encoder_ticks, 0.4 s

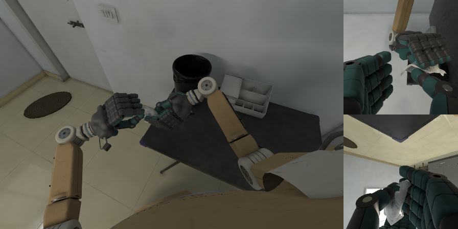R joints 10 15 96 73 -89 -163, 468 -89 926, 8 85 -52, -100 9 -1, 0, tips 0 -12 181, 43 7 184, 14 7 184, -14 7 184, -43 7 184. L joints 13 3 78 100 -83 -89, 482 -26 1006, 6 -99 11, -2 -12 -99, 42, tips 0 37 181, 43 -31 184, 14 -31 184, -14 -31 184, -43 -31 184. Torso joints 599. Camera 88 -27 1488, 55 -20 -81, -35 -94 0
2166,2221,3136,2878,1033,196,0,0,-12,181,43,7,184,14,7,184,-14,7,184,-43,7,184,2201,2081,2939,3184,1105,1039,42,0,37,181,43,-31,184,14,-31,184,-14,-31,184,-43,-31,184,599

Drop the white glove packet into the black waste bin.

2166,2221,3136,2878,1033,196,1,0,17,165,43,-6,178,14,-6,178,-14,-6,178,-43,-6,178,2190,2143,2943,3245,1089,1037,60,0,45,181,43,-41,184,14,-41,184,-14,-41,184,-43,-41,184,599
